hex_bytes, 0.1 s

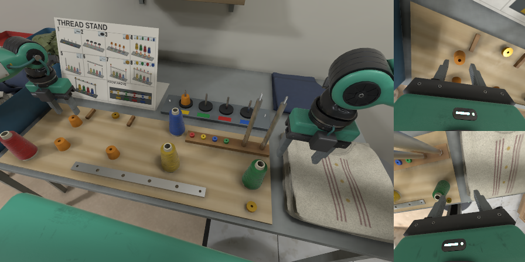R 245 370 240, 0 100 -1, 97 0 -22, 70. L -446 458 473, 0 100 -1, 100 0 -5, 52. Base. Head 15 50. Camera 537, 1 77 64, 100 -1 0

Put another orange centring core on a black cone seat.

8008008008008008005C17FC806834800800800875800800800800800
